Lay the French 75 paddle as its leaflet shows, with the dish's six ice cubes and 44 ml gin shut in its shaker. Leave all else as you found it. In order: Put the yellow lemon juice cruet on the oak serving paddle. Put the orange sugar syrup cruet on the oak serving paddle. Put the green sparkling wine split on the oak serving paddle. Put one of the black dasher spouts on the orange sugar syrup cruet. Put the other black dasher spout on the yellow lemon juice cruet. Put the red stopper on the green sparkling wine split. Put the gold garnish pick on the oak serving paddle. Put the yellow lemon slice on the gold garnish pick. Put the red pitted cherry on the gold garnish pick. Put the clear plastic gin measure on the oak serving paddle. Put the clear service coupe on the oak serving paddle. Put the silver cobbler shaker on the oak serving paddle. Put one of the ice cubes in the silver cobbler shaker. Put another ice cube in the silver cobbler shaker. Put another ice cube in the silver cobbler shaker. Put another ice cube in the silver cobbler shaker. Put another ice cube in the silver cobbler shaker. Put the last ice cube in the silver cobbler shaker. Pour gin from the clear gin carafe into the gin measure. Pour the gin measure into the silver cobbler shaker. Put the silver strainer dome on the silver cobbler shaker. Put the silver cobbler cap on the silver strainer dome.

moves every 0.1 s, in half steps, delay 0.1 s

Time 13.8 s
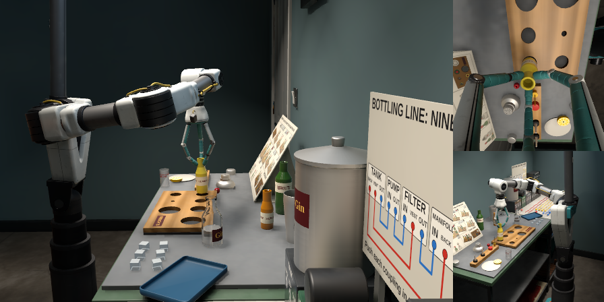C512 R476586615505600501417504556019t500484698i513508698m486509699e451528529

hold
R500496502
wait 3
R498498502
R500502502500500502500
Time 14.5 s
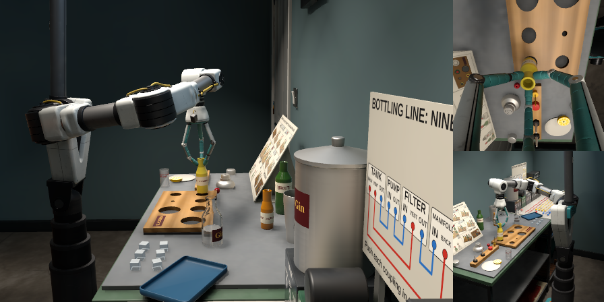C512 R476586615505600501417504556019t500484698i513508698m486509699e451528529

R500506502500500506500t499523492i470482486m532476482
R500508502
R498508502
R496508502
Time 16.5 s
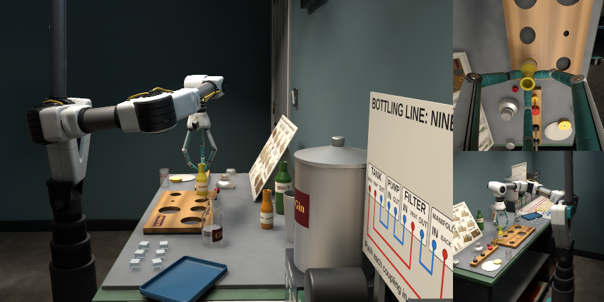C512 R477591614503600501417502556029t500478698i517510698m481510699e452532529

Rt500496501
hold
R498480502
R498450502
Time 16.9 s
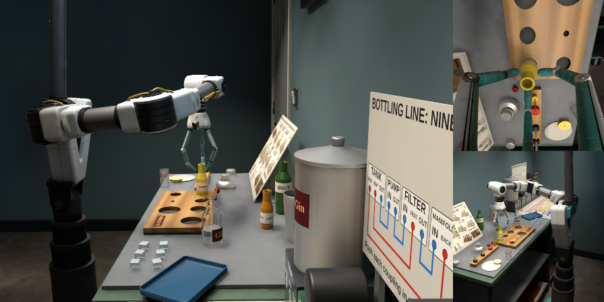C512 R476591614503600501417502556039t500474699i522513699m477513699e452531529

R504420494
R514406480
R534420454t500496500i504502500m497503500
R554452426e476482456
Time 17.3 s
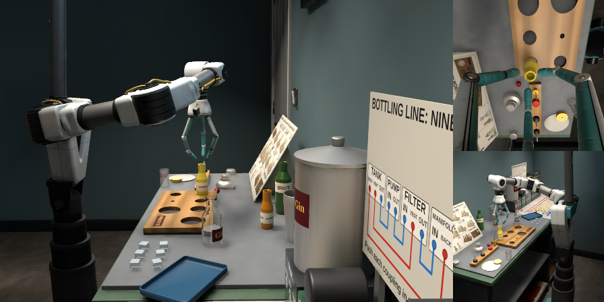C512 R479576611503600501417502556041t500473699i523514699m476513699e450525528

R569482406e468478444
R575498396498500502500t500499500e468488444
R577502396e474496454
R577506396e480506462
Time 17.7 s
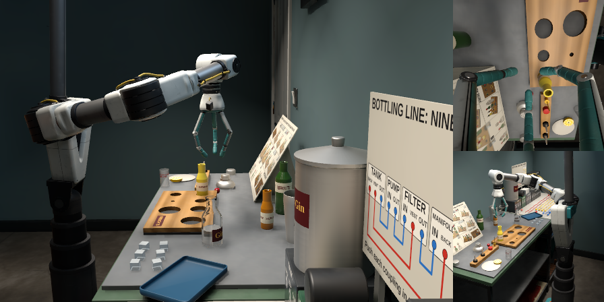C512 R492575593501600501417501556048t500470699i526515699m474515699e445522519

R579506396
R577506396
R577508398498500500500
R577508396
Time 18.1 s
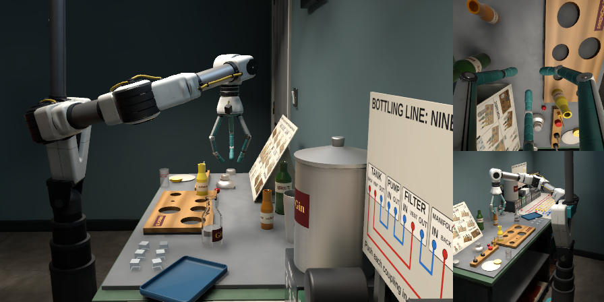C512 R507576574501600501417500556048t500470699i526515699m474515699e443524514

R577506398
R575504396
R573506400498500500500
R569512406
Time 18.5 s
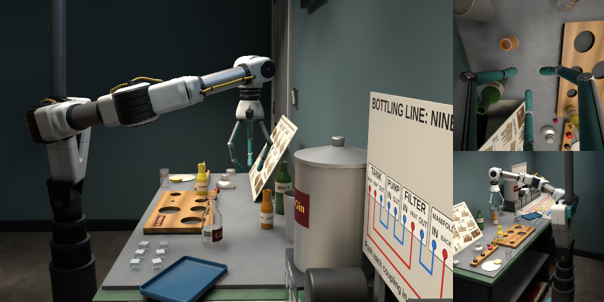C512 R520578555500600501417499556048t500470699i526515699m474515699e443525514

R554524428
R530540458
R510540484
R502526498
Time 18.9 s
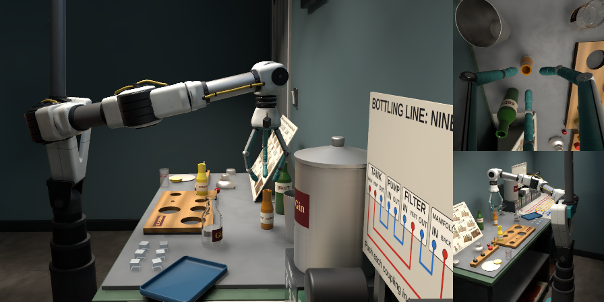C512 R528584545499600500417499556048t500470699i526515699m474515699e445527516

hold
hold
hold
hold
R498518500t500505500i496498500m503498500
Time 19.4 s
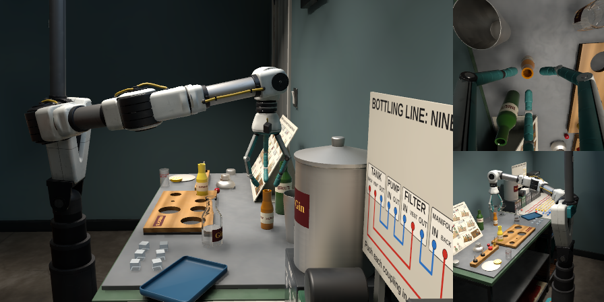C512 R528585545500600500417500556048t500470699i526515699m474515699e445528516

R498538500
R498552498t500505500i496498500m503498500
R498548498i497498500m503498500
R498530500t500506498i493495498m507496498
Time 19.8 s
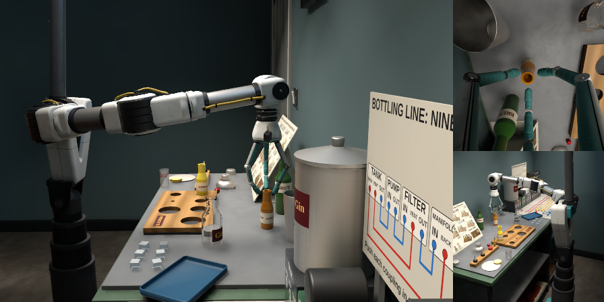C512 R528593544500600500417500556037t500476699i522513699m477513699e444531515

R496514502t500501500i499499500m501500500
Rt500503499i497498499m503498499
Rt500500501i500500501m499500501
R498496502t500503501i498499501m505497501
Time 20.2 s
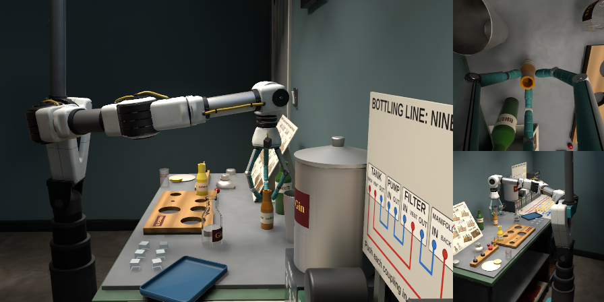C512 R528595544500600500417500556029t500479698i518510698m481511698e444533514

Ri498499501m507496501
Rt500504500i497498500m503498500
Rt500501500i496498500
Rt500502500i499499500m502499500
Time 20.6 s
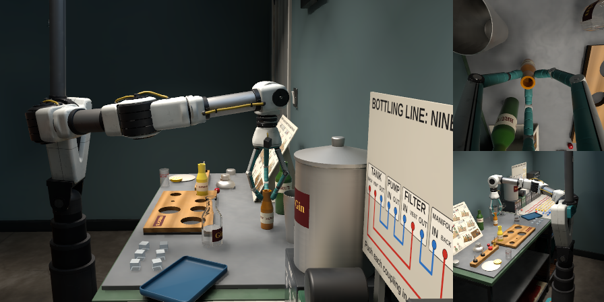C512 R528595544500600500417500556023t500481700i515509699m484509699e444532514

Rt500510497i489494496m514492496
Rt500518493i480488491m524486490
Rt500520493i477487490m525485489
Ri477487490m524484489
Rt500518493i476487489m524483488
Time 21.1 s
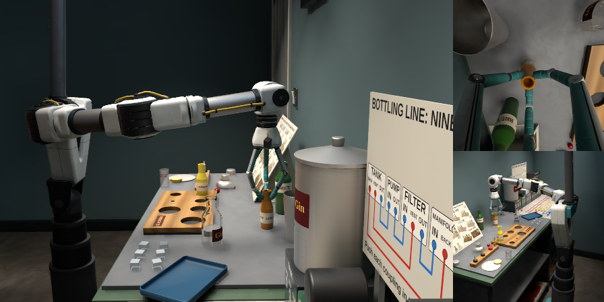C512 R528595544500600500417500556019t500484699i514508699m487509699e444533514

Rt500519493m525483488
Ri475487489m526482488
Rt500520493i475486489m527482487
hold
Rt500521492i474486488m528481486
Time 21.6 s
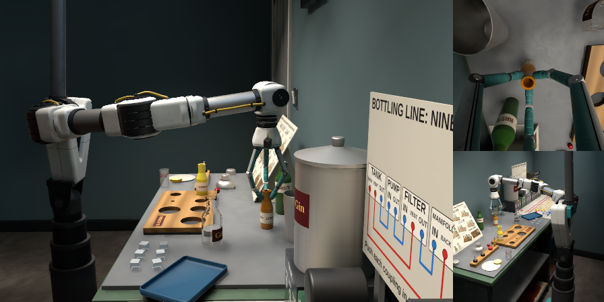C512 R528595544500600500417500556019t500484698i513508698m487509699e444533514

Ri473485488
R496496502t500522492i472485487m529480485
hold
Rt500523491i471485486m530479484
hold
Rt500524491i470484486m532478484
Ri470483485m532478483
R496480502t500525490i469483484m533478482
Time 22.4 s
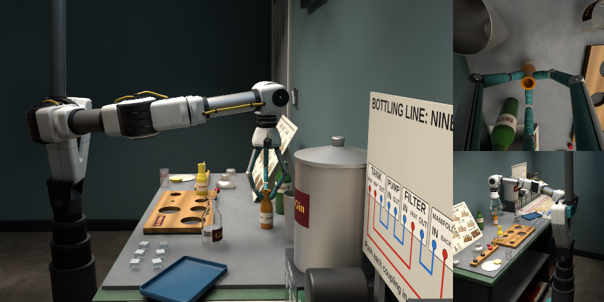C512 R528595544500600500417500556019t500484698i513508698m487509699e444533514

R496456504
R486434514500502500500
R470428530500504500500
R448442550500508500500
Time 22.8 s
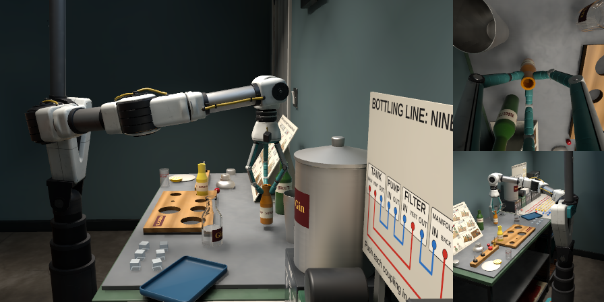C512 R527588545500600500417500556018t500484698i512508698m487509699e444529514

R428464570500512500500
R411482583500516502500
R405488589502518502500
R405488593502518502500
